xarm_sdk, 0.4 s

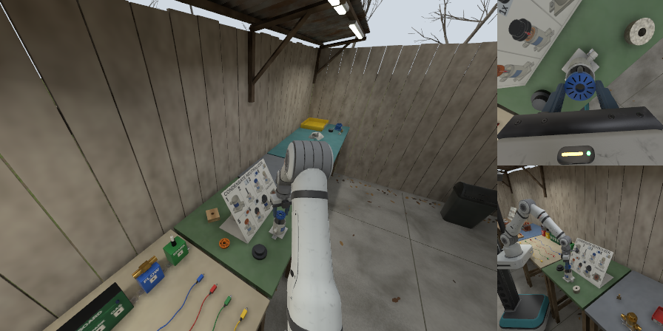R 598 -178 133, 0 0 -100, 0 -100 0, 53. Base. Camera 12 129 795, 84 -20 -51, -23 -97 0
arm.set_servo_cartesian([598.0, -178.5, 132.9, -179.9, 0.1, -0.2])
arm.set_gripper_position(410)
base.move(0.0, 0.0, 0.0)

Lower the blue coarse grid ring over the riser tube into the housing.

arm.set_servo_cartesian([597.3, -178.2, 121.8, -180.0, 0.0, -0.3])
arm.set_gripper_position(378)
